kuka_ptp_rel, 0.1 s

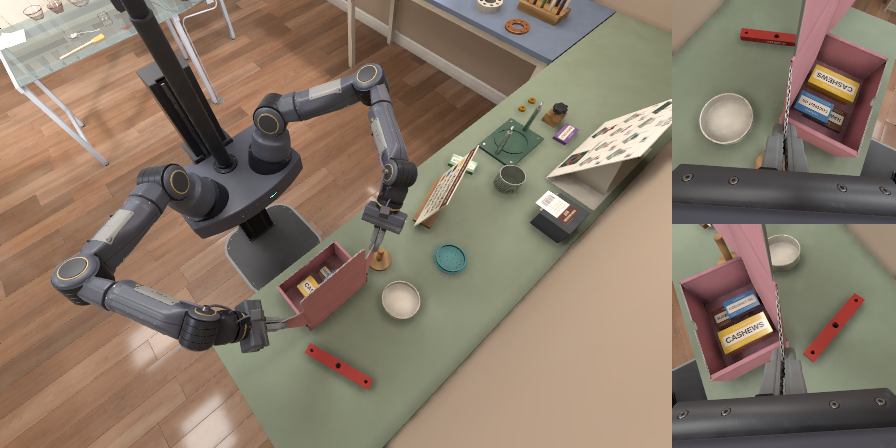R joints 45 60 73 79 131 -62 -45, 600 -183 194, 25 56 -79, 92 -40 0, 2. L joints 39 57 65 79 137 -56 -46, 605 144 193, 23 -58 -78, -93 -38 0, 2. Torso joints 569. Base. Camera 835 -146 1028, -38 27 -88, 66 75 -5

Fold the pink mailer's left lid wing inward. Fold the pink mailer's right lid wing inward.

R: PTP_REL {A1 0.71, A2 -2.03, A3 -1.07, A4 3.35, A5 -1.13, A6 3.80, A7 5.53}
R: GRIP(3.2)
L: PTP_REL {A1 0.10, A2 -2.46, A3 -1.62, A4 3.54, A5 -1.06, A6 4.27, A7 6.14}
L: GRIP(3.2)
